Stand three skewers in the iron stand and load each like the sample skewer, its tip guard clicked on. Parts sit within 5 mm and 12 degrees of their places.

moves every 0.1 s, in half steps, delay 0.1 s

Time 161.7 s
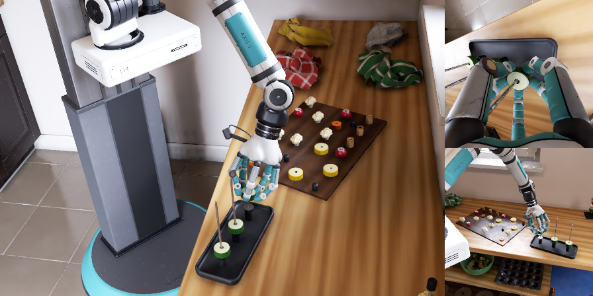C536 R499723507466588468593538505031t500477648i522493646m515519646r485519647l476491647e470590569

R496524500t500502499i499500500m499499500r501499500l501501500
Rt500499500i501500500m500500501r500501500l499500500
R496504500m500501500r500501500
Ri501500500m500501500r499501500l499500500
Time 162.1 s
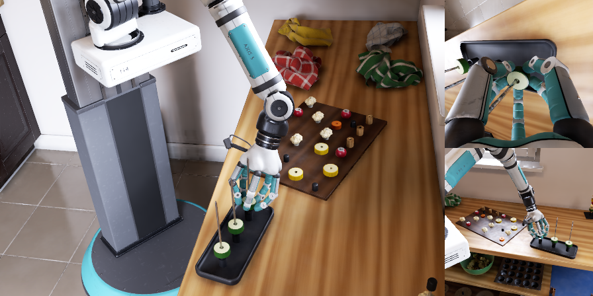C536 R499728507466588468593538505034t500475648i523492646m516519646r484520647l475491647e471592568

Rt500499500i501500500m500501500l499500500
Rt500497500i503499500m502503500r498502500l497499500
Rt500492499i507498500m504507500r497505500l493498499
Rt500491499i509497500m506510500r496507500l492498499
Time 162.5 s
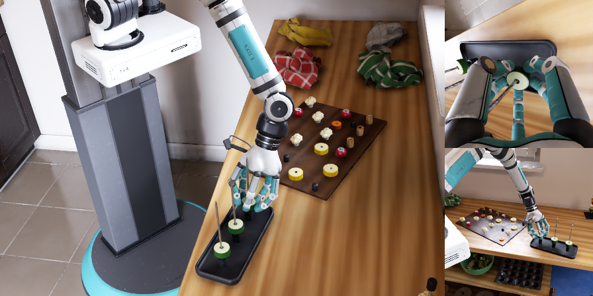C536 R498728507466588468592538505038t500473648i525492646m517521646r483521647l473490647e471592568

Rt500494499m504507501l494499500
Ri503499500m502503500r499503499l498500500
R498492499m499499500l501501500
R498482499
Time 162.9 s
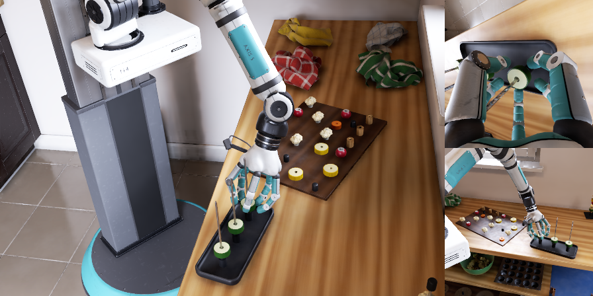C536 R498728507466588468592538505053t500466647i532490646m521529647r480527646l467489647e471592568

R497464501
R496438500r500500501
R497414501503500497500
R496400499511500489500
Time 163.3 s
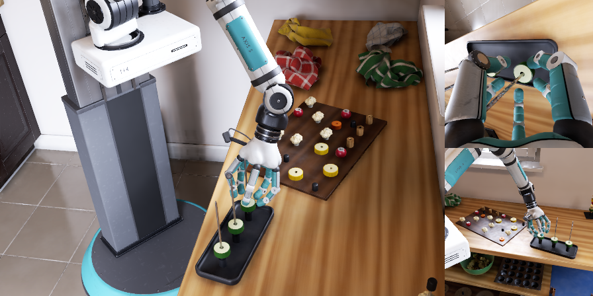C536 R498715507467589468593537505052t500466647i532490646m520527646r480527647l468489647e467584571

R494392498518500481500
R495390496522500476500
R496394499525500473500t500503499i498500500m499498500r502498499l502501500
R497396501526500472500m498498499r503497498l503501499
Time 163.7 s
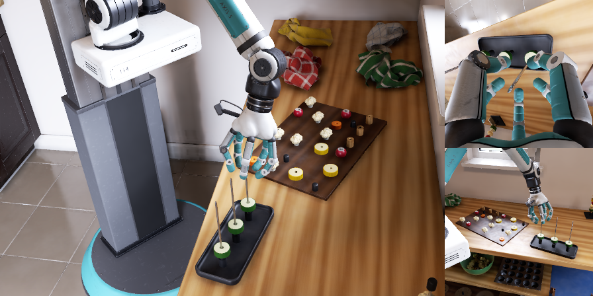C536 R498696507479596480597523510051t500466647i532490646m520527646r480527647l468489647e453570576

R502404512525500473500t500501500i500500501m500500501r501499500l501500500
R514426531521500478500i501500500m500501500
R527456551517498483500t500502499i496501499m498497499r502497499l504502499
R540490574510496491500t500501500i499500500m500499500r500499500l500501500
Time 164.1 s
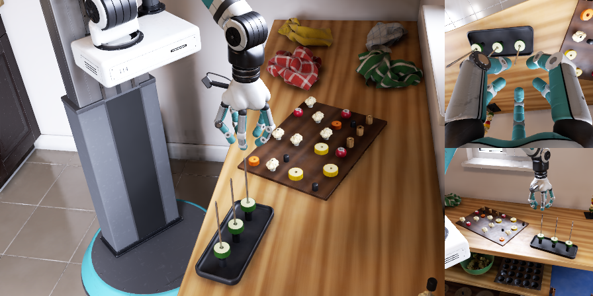C536 R501678512497600497599503512048t500468647i531490646m519527646r482526647l470490646e445563581

R547516587505494498500t500502499i498501499m499498499r501498499l502501499
R550534593503492499500t500502499i497501499m498497499r502497499l503501499
R548542590501490498500t500500501i500500501m500500501r499501501l499499501
R545544587500490500500t500499501i501500501
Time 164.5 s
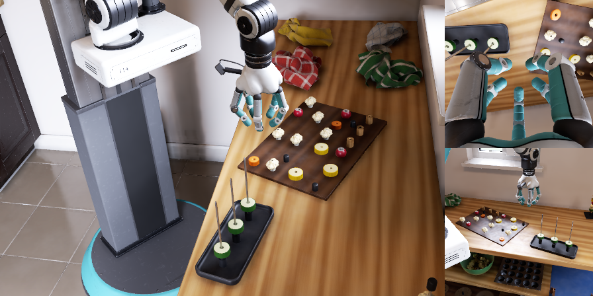C536 R512682531500600500598500517042t500470645i528491645m518524645r483523645l473491645e449562587

R545544587500492500500l498499501
R547544587501492498500
R547544587501490498500
R547544589501490498500
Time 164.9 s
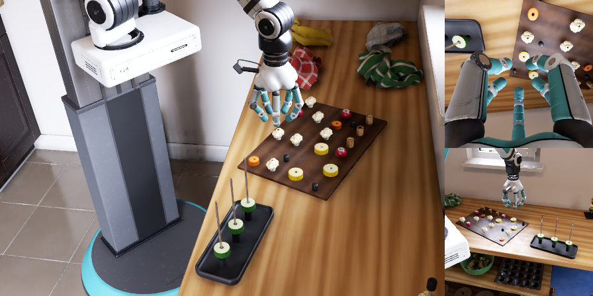C536 R522692550500600500597500524046t500469647i529491647m518525647r482525647l471490647e457565591

R547544589501490498500
R547544587501492498500
R548542585501492498500
R547544587502490501500
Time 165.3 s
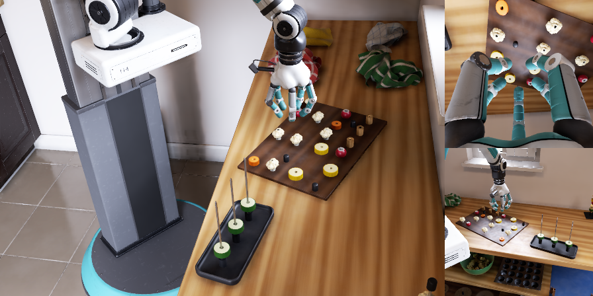C536 R533702569500600500595500531046t500469647i529491647m519525647r482525647l471490647e466569597

R547544587502490501500
R547544587501492498500
R545542587501492498500
R545544588501494498500
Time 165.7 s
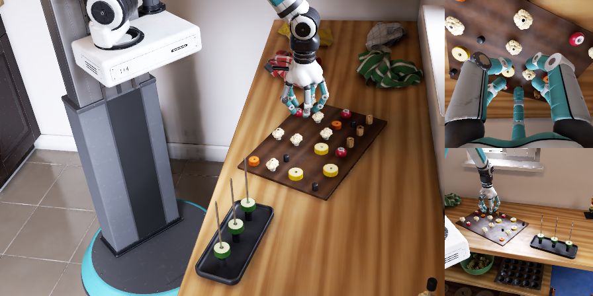C536 R544712588499600500593501537046t500469647i529491647m519525647r482525647l471490647e476577604

R546542585501496498500
R541540576
R530536559501498498500
R518528537
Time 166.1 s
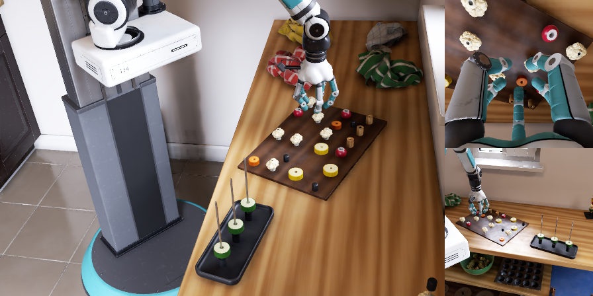C536 R553722605499600500592501539046t500469647i529491647m519525647r482525647l471490647e484585612

R507518516
R500508504
hold
hold
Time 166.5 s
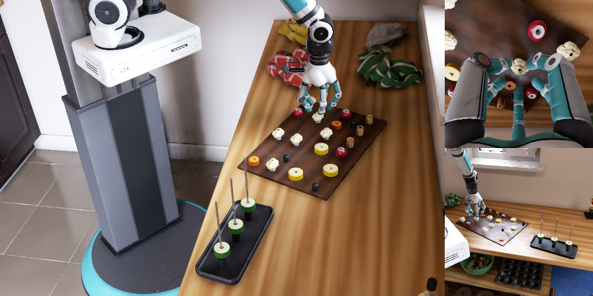C536 R555726609500600500592500540046t500469647i529491647m519525647r482525647l471490647e486588613

R497504501
R497514501
R497526501
R498534499t500502500i498500500m498498500r502498500l502501500
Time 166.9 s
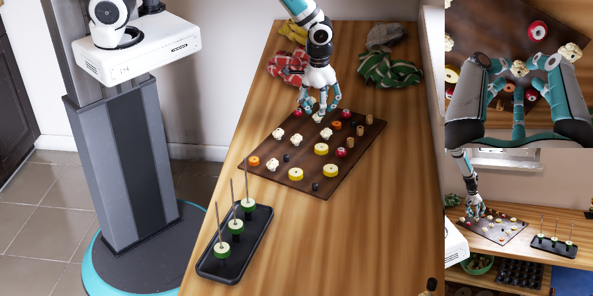C536 R555729609500600500592500540046t500469647i529491647m519525647r482525647l471490647e487590613

R496532500t500505500i495501500m496495500r503496500l505502500
R496520500r504496500
R497508501t500505500i495502500m496495500r503495500l505502500
Rt500505500i495502500m496495500r503495500l505502500
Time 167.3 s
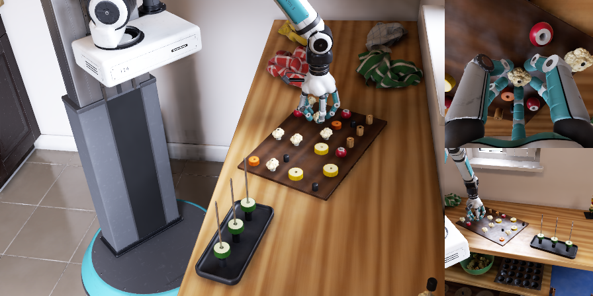C536 R555734609500600500592500540035t500475647i524492647m515520647r485520647l475492647e489593613

Rt500505500i495502500m499499500r503495500l501500500
Rt500501500i495502500r501499499
Rt500502499i497501499m496495498r503496498l505502498
Rt500506497i493502496m493491495r506492495l510504496
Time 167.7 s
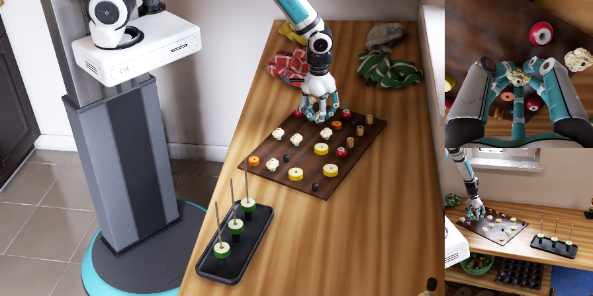C536 R555734609500600500592500540033t500476647i522493648m515520648r485520647l476492647e489593613

R498496499t500507497i492503495m492490495r507491495l511504495
R498486499m493491495
R496468499i492503496
R495442496t500506497
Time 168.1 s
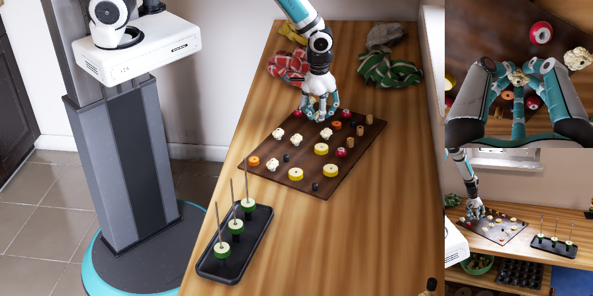C536 R555731609500600500592500540030t500477647i522493646m514518647r486519647l477492647e488591613

R489420489i491502496r507491495
R480410469t500507497m493491495
R467414446500502500500i490503495r507490494l510504495
R458428427500504500500t500508496m492490494l511505495
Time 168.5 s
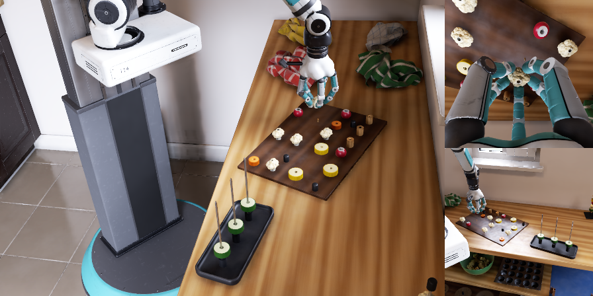C536 R551712600501600500592499539030t500477646i522493646m514518647r486518647l478492646e479579610

R451442416499504502500i489504494m491489493r508489493l512505494
R448456409499504502500r508489494
R447466406500506500500t500508496
R446470403500506500500
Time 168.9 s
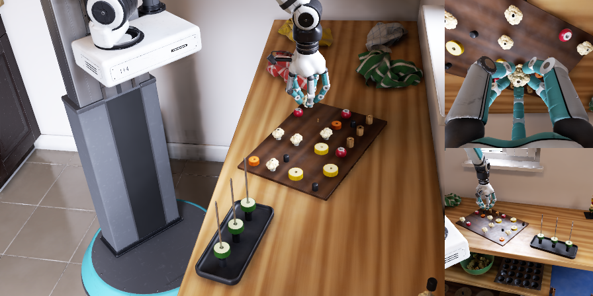C536 R541704583500600501593499536029t500477646i521493646m513518647r486518647l478492646e469571602

R446470403499504502500
R445472405499504502500
R445472405498504499500
R446470403498506499500
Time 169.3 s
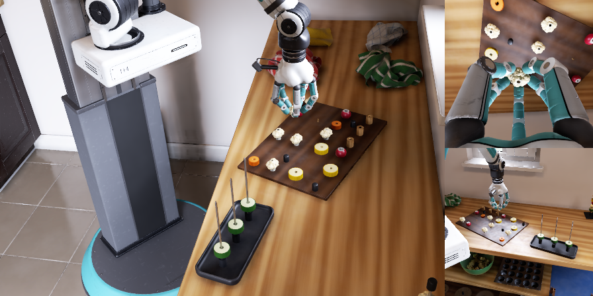C536 R530698562500600501594499533029t500477646i521493646m513518647r486518647l478492646e461567594

R443470405
R445472405499504502500
R446470403499506502500
R446470403
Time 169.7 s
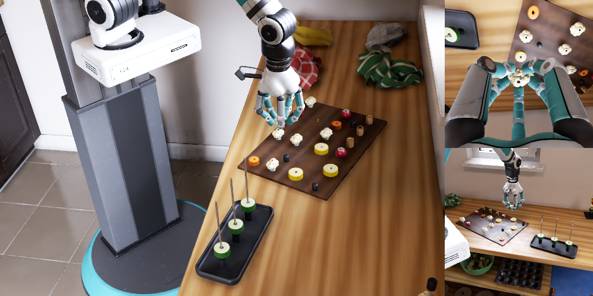C536 R519692540500600501596500529029t500477646i521493646m513518647r486518647l478492646e455565587

R445470405498504499500
R445472405498506499500
R445472405
R445472405499504502500
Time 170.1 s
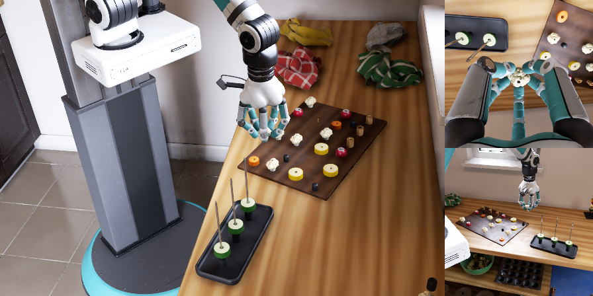C536 R508686519500600500597500526029t500477646i521493646m513518647r486518647l478492646e449565580

R446470403499506502500i489502495m491490494l511506495
R446470403498506499500
R445472405498504499500
R445472405500504500500
